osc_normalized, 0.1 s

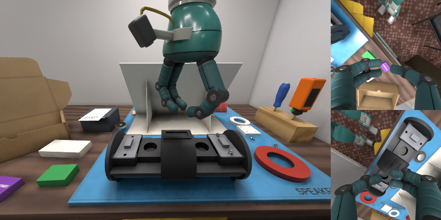R 376 -79 989, -1 -1 -100, 89 47 -1, 15, tips 0 -17 129, 12 15 130, -12 16 130. L 336 252 998, 1 -1 -100, -63 77 -1, 15, tips 0 17 129, 12 -15 131, -12 -15 131. Base. Head -9 23. Camera 200 -15 1074, 91 -15 -39, -16 -99 0

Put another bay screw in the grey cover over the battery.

[0.002, -0.021, 0.000, 0.000, 0.000, -0.070, 0.76, 0.000, 0.000, 0.000, 0.000, 0.000, 0.000, 0.000, 0.000, 0.000, 0.000, 0.000, 0.000, 0.000, 0.000, 0.000, 0.76, 0.000, 0.000, 0.000, 0.000, 0.000, 0.000, 0.000, 0.000, 0.000, 0.000, 0.000, 0.000, 0.000, 0.000]
